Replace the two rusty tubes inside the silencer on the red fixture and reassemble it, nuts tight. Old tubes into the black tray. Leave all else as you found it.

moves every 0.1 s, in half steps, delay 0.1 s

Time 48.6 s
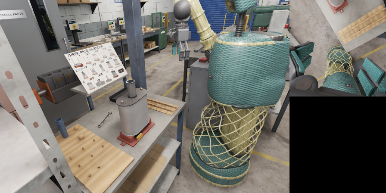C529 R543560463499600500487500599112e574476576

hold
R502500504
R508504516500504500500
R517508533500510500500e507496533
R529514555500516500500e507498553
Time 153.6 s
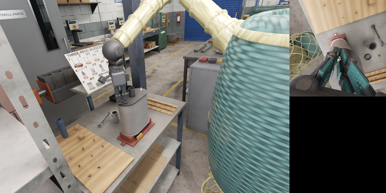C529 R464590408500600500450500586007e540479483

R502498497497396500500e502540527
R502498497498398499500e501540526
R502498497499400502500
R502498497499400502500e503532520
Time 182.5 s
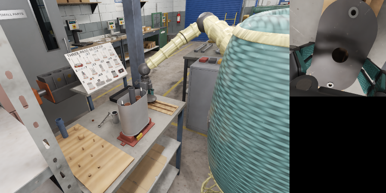C529 R491647503500600500557500582105e592524513

R500496497
hold
hold
hold
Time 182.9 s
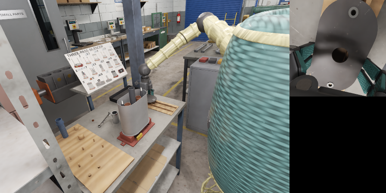C529 R491647503500600500558500582105e591524513

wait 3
R501494498
hold
R500494497
hold
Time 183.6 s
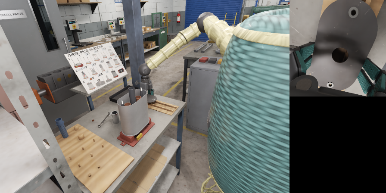C529 R492647503500600500558500582105e592524513

hold
R501498498
R501502498e502508501
R500506497
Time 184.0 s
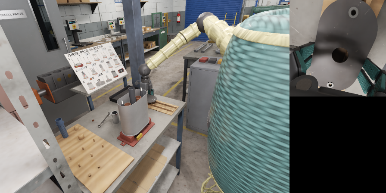C529 R492648503500600500558500582105e591524513

R500506497
R500506497
R500506497
R501506498
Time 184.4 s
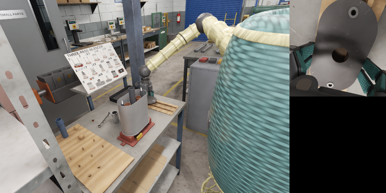C529 R492650503500600500558500582105e590525513

R501506498
R500506497
R501494498
hold
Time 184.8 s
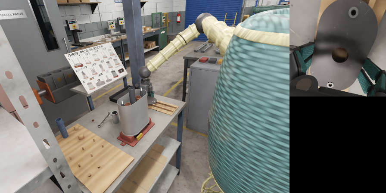C529 R492651503500600500558500582105e590525513

hold
hold
hold
hold
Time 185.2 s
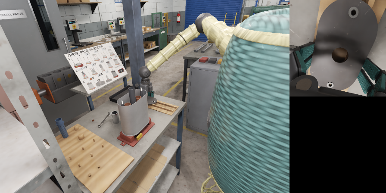C529 R492651503500600500558500582105e589525513

R498498499500500500510
hold
hold
hold
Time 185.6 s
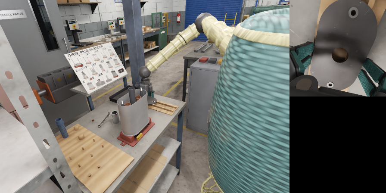C529 R491651503500600500558500582112e589524513

R501494498500498500500
R501472498500496500500
R500446493500490500500
R497422475500472500500e534490498
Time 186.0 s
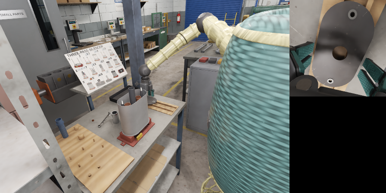C529 R492647503500600500555500583112e591524513

R494410455500452500500
R493404437500434500500
R490402424501422498500e508470493
R487402418501414498500e496466492
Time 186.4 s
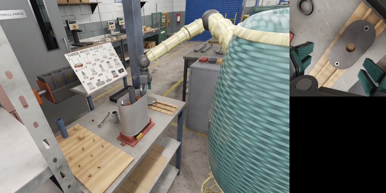C529 R490627492499600500518500598112e598521512

R488406416500410497500e489462492
R488408413498410499500e484458491
R488410410498412499500e478454489
R488412410498420499500e471450485
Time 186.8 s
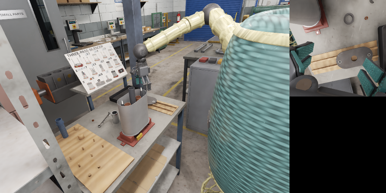C529 R488607474499600500452499588112e597513510

R487414408498432499500e468446483
R486414406498454499500e463440479
R487416405498474499500e458438476
R488422403e455436471
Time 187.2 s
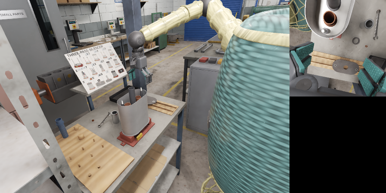C529 R485585452499600500419499558112e588497505

R487434408e454436468
R489456419e456448472
R490482437e461466478
R494512465498500499500e470488490
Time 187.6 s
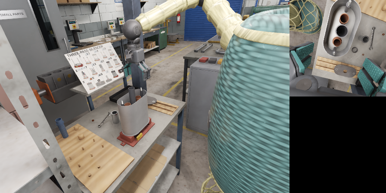C529 R482575435500600501418499557112e579486499

R498528486
R499520494
hold
hold
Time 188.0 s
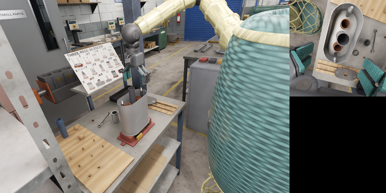C529 R482579433500600500418500557112e576486498

hold
R498518499500500500460
R498536499500500500460
R500544497500500500460
